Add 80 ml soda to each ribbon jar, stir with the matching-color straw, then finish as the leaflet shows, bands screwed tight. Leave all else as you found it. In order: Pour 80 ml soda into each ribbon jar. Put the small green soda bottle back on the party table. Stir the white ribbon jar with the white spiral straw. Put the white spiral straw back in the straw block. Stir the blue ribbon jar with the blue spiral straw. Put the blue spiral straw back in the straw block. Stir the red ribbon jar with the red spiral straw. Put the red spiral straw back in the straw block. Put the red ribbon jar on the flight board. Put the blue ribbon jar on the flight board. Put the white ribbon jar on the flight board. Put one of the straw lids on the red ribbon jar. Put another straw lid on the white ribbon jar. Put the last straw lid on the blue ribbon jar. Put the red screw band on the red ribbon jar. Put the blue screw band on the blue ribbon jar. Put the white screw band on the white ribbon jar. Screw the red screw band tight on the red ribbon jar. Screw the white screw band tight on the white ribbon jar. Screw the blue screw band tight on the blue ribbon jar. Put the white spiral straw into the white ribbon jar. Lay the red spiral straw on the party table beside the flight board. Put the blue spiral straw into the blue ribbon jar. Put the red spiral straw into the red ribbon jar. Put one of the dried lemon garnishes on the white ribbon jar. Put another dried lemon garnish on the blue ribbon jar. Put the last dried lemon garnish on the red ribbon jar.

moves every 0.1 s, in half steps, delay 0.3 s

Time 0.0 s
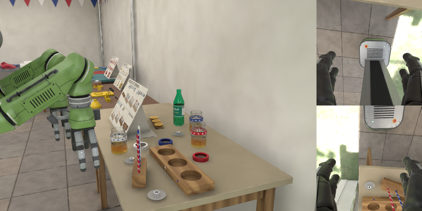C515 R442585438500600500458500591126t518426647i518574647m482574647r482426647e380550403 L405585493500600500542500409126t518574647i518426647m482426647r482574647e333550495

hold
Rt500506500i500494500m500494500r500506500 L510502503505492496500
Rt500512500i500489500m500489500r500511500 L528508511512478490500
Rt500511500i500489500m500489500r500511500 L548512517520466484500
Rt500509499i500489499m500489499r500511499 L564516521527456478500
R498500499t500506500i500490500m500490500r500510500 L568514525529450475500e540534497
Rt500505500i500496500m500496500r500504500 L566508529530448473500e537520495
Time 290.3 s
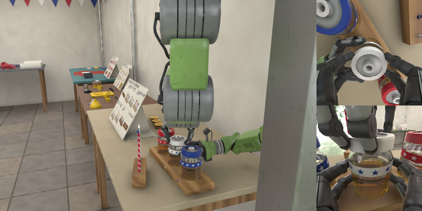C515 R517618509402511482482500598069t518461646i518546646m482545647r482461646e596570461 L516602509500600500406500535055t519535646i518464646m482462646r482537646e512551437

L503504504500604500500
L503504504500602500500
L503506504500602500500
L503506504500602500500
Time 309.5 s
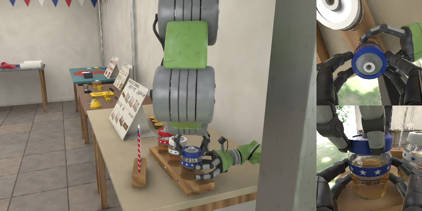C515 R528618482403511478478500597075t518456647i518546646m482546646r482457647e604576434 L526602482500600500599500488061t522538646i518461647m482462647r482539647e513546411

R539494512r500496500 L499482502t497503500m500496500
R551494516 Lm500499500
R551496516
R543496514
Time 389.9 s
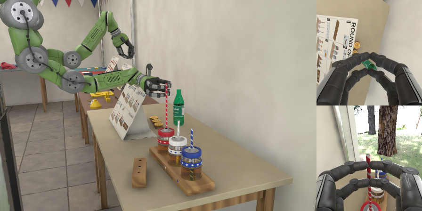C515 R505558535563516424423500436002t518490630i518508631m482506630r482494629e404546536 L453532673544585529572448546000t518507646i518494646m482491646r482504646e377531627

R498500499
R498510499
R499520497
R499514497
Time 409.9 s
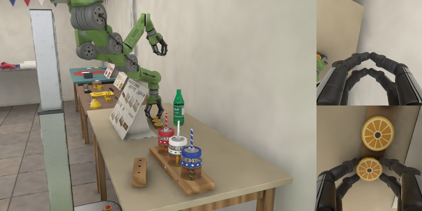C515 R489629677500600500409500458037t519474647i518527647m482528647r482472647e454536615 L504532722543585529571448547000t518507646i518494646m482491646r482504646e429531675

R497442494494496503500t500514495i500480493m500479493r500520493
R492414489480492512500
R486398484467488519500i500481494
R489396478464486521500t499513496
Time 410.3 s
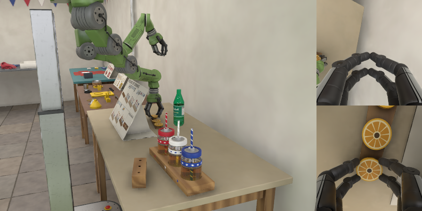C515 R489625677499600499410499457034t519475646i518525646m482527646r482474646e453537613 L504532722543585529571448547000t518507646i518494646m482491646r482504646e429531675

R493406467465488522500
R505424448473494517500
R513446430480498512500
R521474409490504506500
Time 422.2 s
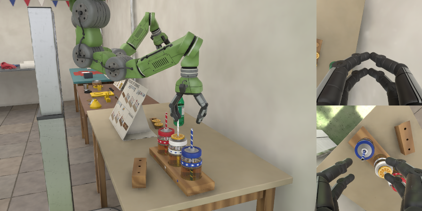C515 R525573483500600501406499535064t519460646i518540646m482540646r482460647e460532520 L513531698543585529572448546000t518507646i518494646m482491646r482504646e437530652

L493502512 B500491500
hold
hold
hold
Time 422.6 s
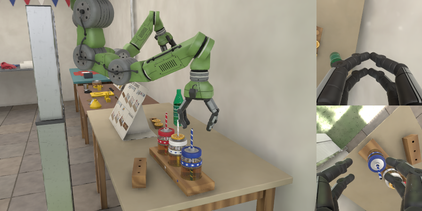C515 R530573468500600501406499535064t519460646i518540646m482540646r482460647e465532506 L519531683543585529572448546000t518507646i518494646m482491646r482504646e442531639

hold
hold
hold
hold
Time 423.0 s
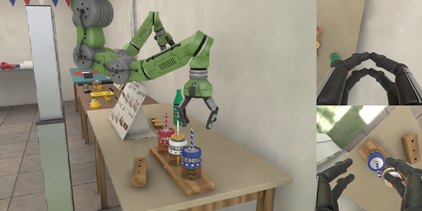C515 R529572470500600500406500535064t519460646i518540646m482540646r482460647e465532506 L518532685544585529571448547000t518507646i518494646m482491646r482504646e442531638

hold
hold
R499498531501502498500e492500511
R502498560503504495500e482504525
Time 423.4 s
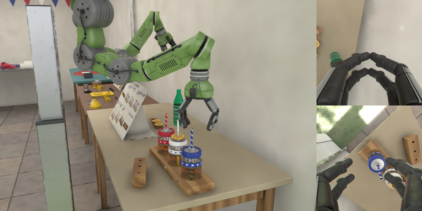C515 R530572468500600501406500535064t519460646i518540646m482540646r482460647e466532506 L519531684543585529572448546000t518507646i518494646m482491646r482504646e443531638

R503498588502506492500e474514536
R503498604503506490500e468518542
R505498614505506491500e471524537 Le502498501
R506498616505506491500
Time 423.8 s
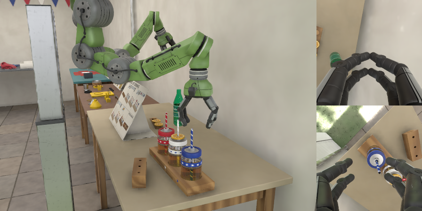C515 R530572475502600501407501536064t519460646i518540646m482540646r482460647e463532508 L519531684544585529572448546000t518507646i518494646m482491646r482504646e442530638

R504500616505508491500
R505498614505508491500
R503500613506504492500
R500500614506500492500
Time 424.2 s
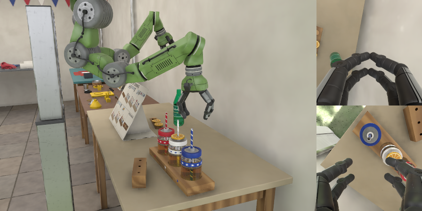C515 R532572499509600502409507541064t519460646i518540646m482540646r482460647e457537517 L519532684543585529572448546000t518507646i518494646m482491646r482504646e442530638

R496502614504498493500
R492502612503494495500
R488502612502490496500
R484502611501486498500
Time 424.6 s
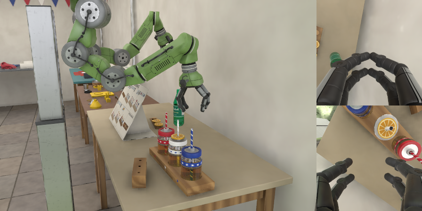C515 R533572524515599505411511544064t519460646i518540646m482540646r482460647e453542522 L519532684543585529572448546000t518507646i518494646m482491646r482504646e442530638

R479504611501482498500
R476504609498478499500
R472506608497474501500
R469506608498472504500
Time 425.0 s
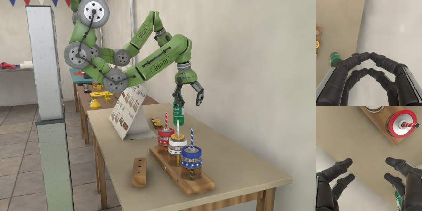C515 R531573549517598505409514538064t519460646i518540646m482540646r482460647e453545527 L519532684543585529572448546000t518507646i518494646m482491646r482504646e442530638

R465508608498470504500
R463510607495468504500
R462514605495468504500
R463520603497470505500
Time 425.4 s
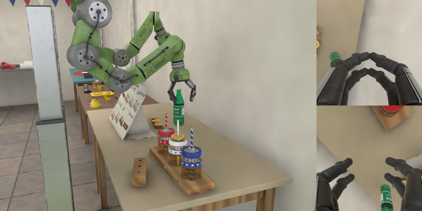C515 R525574573516599506403514521064t519460646i518540646m482540646r482460647e455544533 L519532684544585529572448546000t518507646i518494646m482491646r482504646e442530638

R462528597497472505500
R461536595498474504500
R460544592498474504500
R460550587497476505500
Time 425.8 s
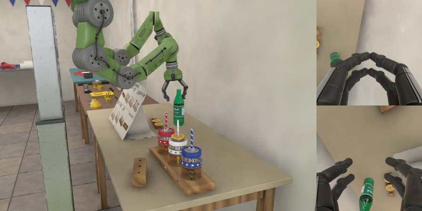C515 R517578596511599504401511498064t519460646i518540646m482540646r482460647e458543543 L519532685544585529572448546000t518507646i518494646m482491646r482504646e442530638

R459556585499478506500
R458562582500480504500
R460566579500480504500
R461566577500482504500
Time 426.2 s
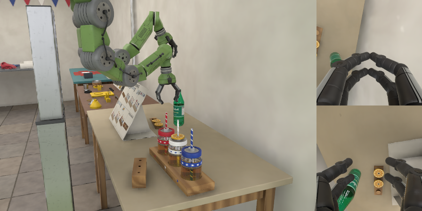C515 R509588616507600502403507479064t519460646i518540646m482540646r482460647e460543554 L519532685544585529572448546000t518507646i518494646m482491646r482504646e442530638

R465558565500484504500
R472546553500486504500
R480530537
R489516521504496502500
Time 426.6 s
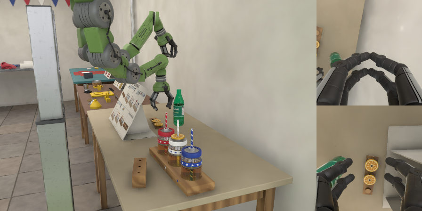C515 R500602634502600500406502465064t519460646i518540646m482540646r482460647e461542566 L519532685544585529572448546000t518507646i518494646m482491646r482504646e442530638

R494508506
R498500499503498499500
hold
R499498497
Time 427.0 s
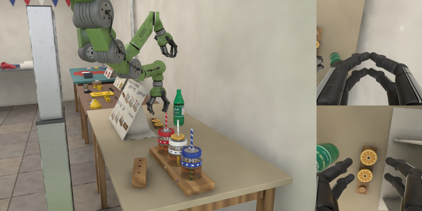C515 R496610643500600499409500459064t519460646i518540646m482540646r482460647e462538574 L519532685544585529572448546000t518507646i518494646m482491646r482504646e442530638

hold
hold
R502498496
R503500495
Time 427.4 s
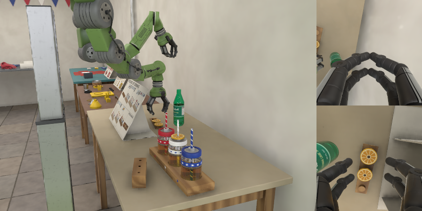C515 R495610643500600500409500458064t519460646i518540646m482540646r482460647e462538574 L519532684544585529572448546000t518507646i518494646m482491646r482504646e442530638

hold
hold
hold
R497512496
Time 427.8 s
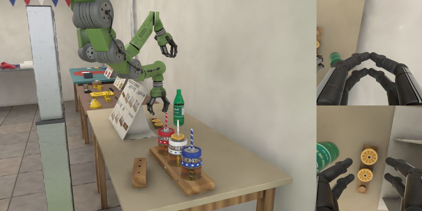C515 R496611643500600500409500458064t519460646i518540646m482540646r482460647e462539574 L519532685544585529572448546000t518507646i518494646m482491646r482504646e442530638

R499528497
R499542497
R499548497500500500500
R499538497
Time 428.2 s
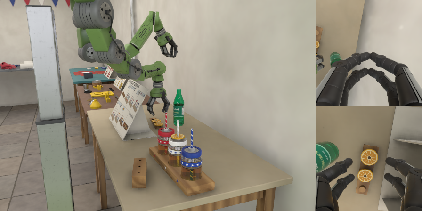C515 R496612643500600500409500458064t519460646i518540646m482540646r482460647e462539574 L519532685544585529572448546000t518507646i518494646m482491646r482504646e442530638

R499522497
R499510497
hold
hold
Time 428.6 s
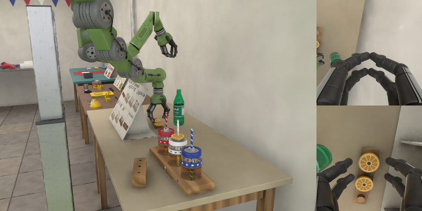C515 R496621643500600500409500458064t519460646i518540646m482540646r482460647e463538576 L519532685544585529572448546000t518507646i518494646m482491646r482504646e442530638

hold
hold
R499512497t500503500i500497500m500497500r500503500
R499524497t500505500i500495500m500495500r500505500
R497528496e508480518
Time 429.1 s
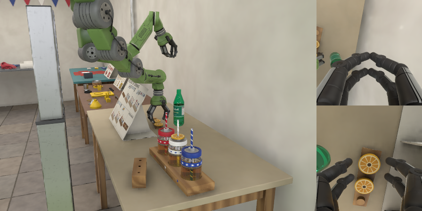C515 R496623643500600500409500458064t519460646i518540646m482540646r482460647e463538576 L519532685544585529572448546000t518507646i518494646m482491646r482504646e442530638

R497524496t500504500i500495500m500495500r500505500
R497514496t500504500i500495500m500495500r500505500
Rt500504500i500495500m500495500r500505500
Rt500504500i500495500m500495500r500505500
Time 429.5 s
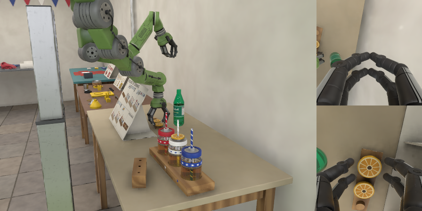C515 R496627643500600500409500458056t519464646i518536646m482536646r482464647e464536578 L519532685544585529572448546000t518507646i518494646m482491646r482504646e442530638

Rt500504500i500495500m500495500r500505500
Rt500504500i500495500m500495500r500505500
Rt500504500i500495500m500495500r500505500
Rt500504500i500495500m500495500r500505500
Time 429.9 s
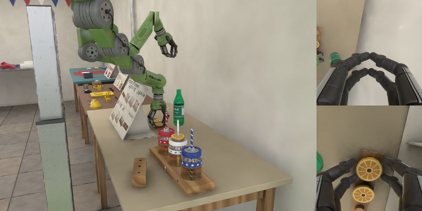C515 R496629643500600500409500458046t519469646i518531647m482531647r482469647e465534579 L519532685544585529572448546000t518507646i518494646m482491646r482504646e442530638

Rt500501500i500497499m500497499r500503499
Rt500506498i500489497m500489497r500511497
Rt500511497i500482494m500482494r500518494
Rt500514496i500480493m500480493r500521493
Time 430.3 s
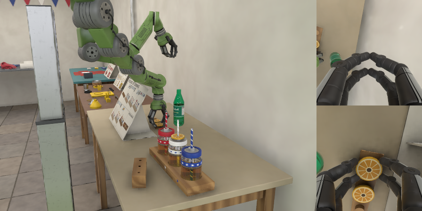C515 R496629643500600500409500458039t519472646i518527647m482527647r482473647e465534579 L519532685544585529572448546000t518507646i518494646m482491646r482504646e442530638

Ri500481494m500481494
R497496496
hold
hold
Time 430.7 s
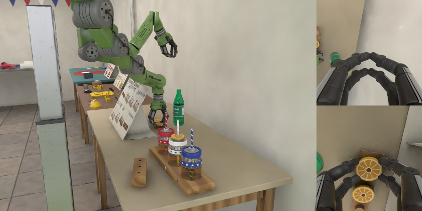C515 R496629643500600500409500458036t519474646i518525646m482525646r482474646e465534579 L519532685544585529572448546000t518507646i518494646m482491646r482504646e442530638

hold
R500474491
R502448479499502502500
R509436448496506507500
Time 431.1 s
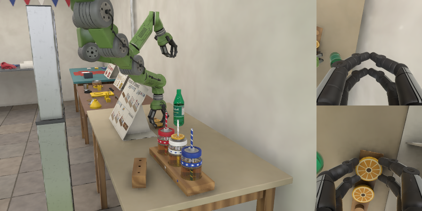C515 R496629643500600500409500458035t519474646i518525646m482525646r482474646e464535579 L519532685544585529572448546000t518507646i518494646m482491646r482504646e442530638

R516434420495510513500
R519434406494512515500
R521436402492514514500
R521436405492514514500
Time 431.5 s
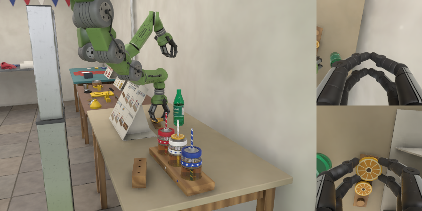C515 R497619636497600499408497461035t519474646i518525646m482525646r482474646e463540571 L519532685544585529572448546000t518507646i518494646m482491646r482504646e442530638

R520436407492512516500
R523436406491514513500
R528440406492518511500
R533444404492524507500
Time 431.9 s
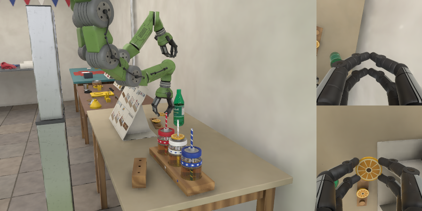C515 R501604615486599497406486470035t519474646i518525646m482525646r482474646e462544557 L519532684544585529572448546000t518507646i518494646m482491646r482504646e442530638

R539448405492530502500
R545452406493536496500
R553456406491542491500
R554460407492544489500
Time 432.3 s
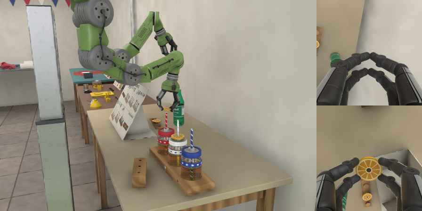C515 R508592595480598496403480486035t519474646i518525646m482525646r482474646e463541548 L519532685544585529572448546000t518507646i518494646m482491646r482504646e442530638

R554466407492544489500
R548472401492542489500
R540474396493540487500
R529480391496534491500
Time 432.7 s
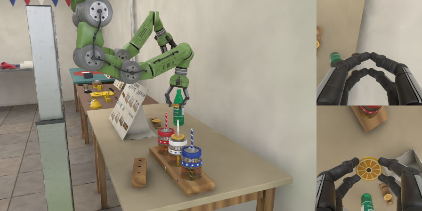C515 R519583576485599498403486517035t519474646i518525646m482525646r482474646e463537539 L519532684544585529572448546000t518507646i518494646m482491646r482504646e442530638

R521484389497528494500
R514488385497524494500
R509490385498522495500
R508492384497520496500
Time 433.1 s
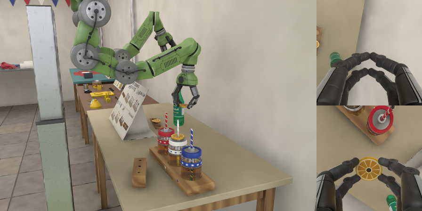C515 R527578553492600498410493544035t519474646i518525646m482525646r482474646e462536532 L519532684544585529572448546000t518507646i518494646m482491646r482504646e442530638

R506492383497520496500
R506492383500520496500
R506490383500522496500
R506492383497520496500
